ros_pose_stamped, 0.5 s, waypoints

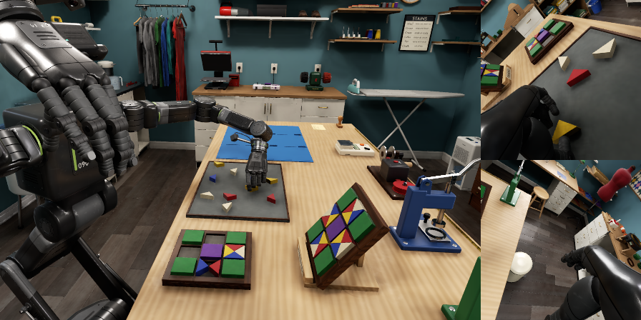R 556 -396 418, 0 0 -100, 100 0 0, 96, tips 15 -12 123, 21 106 124, 4 106 125, -13 107 122, -28 104 102. L 466 341 17, 1 -4 -100, -24 97 -4, 21, tips 17 -22 106, 17 -72 107, 6 -43 74, -10 -40 66, -22 -39 59. Camera 854 -631 540, -38 85 -36, 91 41 2
right_pose: {position: {x: 0.5562, y: -0.3965, z: 0.4176}, orientation: {x: 0.707, y: 0.707, z: 0.000, w: 0.000}}
right_gripper: {position: 0.0960}
right_thumb: {thumb_x: 0.0149, thumb_y: -0.0120, thumb_z: 0.1231}
right_index: {index_x: 0.0211, index_y: 0.1056, index_z: 0.1242}
right_middle: {middle_x: 0.0039, middle_y: 0.1063, middle_z: 0.1253}
right_ring: {ring_x: -0.0125, ring_y: 0.1067, ring_z: 0.1216}
right_little: {little_x: -0.0282, little_y: 0.1043, little_z: 0.1022}
left_pose: {position: {x: 0.4663, y: 0.3409, z: 0.0171}, orientation: {x: -0.119, y: 0.993, z: -0.022, w: 0.002}}
left_gripper: {position: 0.0211}
left_thumb: {thumb_x: 0.0165, thumb_y: -0.0216, thumb_z: 0.1063}
left_index: {index_x: 0.0166, index_y: -0.0721, index_z: 0.1074}
left_middle: {middle_x: 0.0063, middle_y: -0.0432, middle_z: 0.0737}
left_ring: {ring_x: -0.0100, ring_y: -0.0402, ring_z: 0.0656}
left_little: {little_x: -0.0216, little_y: -0.0393, little_z: 0.0590}

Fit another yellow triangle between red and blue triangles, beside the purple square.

right_pose: {position: {x: 0.5562, y: -0.3966, z: 0.4175}, orientation: {x: 0.708, y: 0.707, z: 0.001, w: 0.000}}
left_pose: {position: {x: 0.4666, y: 0.3417, z: 0.0153}, orientation: {x: -0.119, y: 0.993, z: -0.022, w: 0.002}}
left_gripper: {position: 0.0121}
left_thumb: {thumb_x: 0.0169, thumb_y: -0.0260, thumb_z: 0.1063}
left_index: {index_x: 0.0173, index_y: -0.0630, index_z: 0.1077}
left_middle: {middle_x: 0.0063, middle_y: -0.0432, middle_z: 0.0731}
left_ring: {ring_x: -0.0101, ring_y: -0.0402, ring_z: 0.0661}
left_little: {little_x: -0.0212, little_y: -0.0393, little_z: 0.0595}
